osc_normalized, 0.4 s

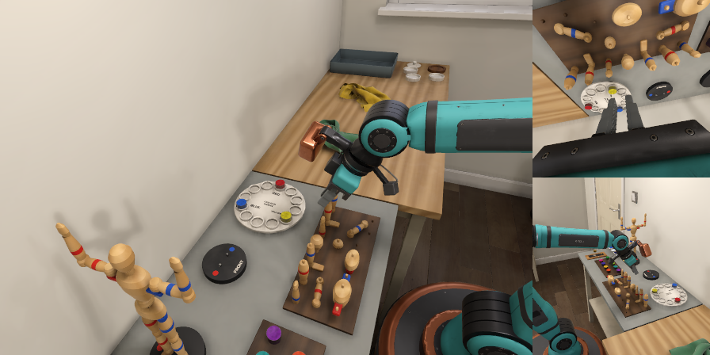R 494 36 169, 45 5 -89, -9 100 1, 16. Camera 324 562 679, 41 -66 -63, -88 -48 -7

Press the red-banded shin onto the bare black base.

[0.027, -0.276, -0.223, 0.021, -0.218, 0.038, 0.71]
